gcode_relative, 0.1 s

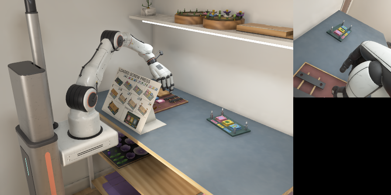R 733 145 116, 20 -4 -98, -5 -100 3, 27, tips 21 33 177, 22 100 178, 9 62 105, -14 57 94, -30 55 85. Base. Camera -477 -1168 799, 57 72 -38, 78 -62 -1

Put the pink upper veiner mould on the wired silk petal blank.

G91 G1 X-2.5 Y11.9 Z-13.5 A0.1 B-0.2 C0.2 S27.2
